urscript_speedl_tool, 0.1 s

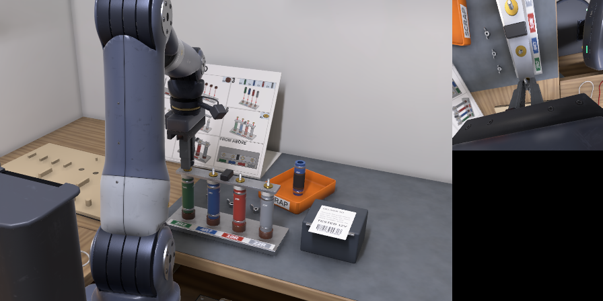R -80 495 1050, 0 100 0, -30 0 -95, 13. Camera 652, 0 41 91, 100 -1 0

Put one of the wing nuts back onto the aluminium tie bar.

speedl(in_tool([0.000, 0.000, 0.000, 0.01, 0.00, 0.07]), a=5)
rq_move(191)
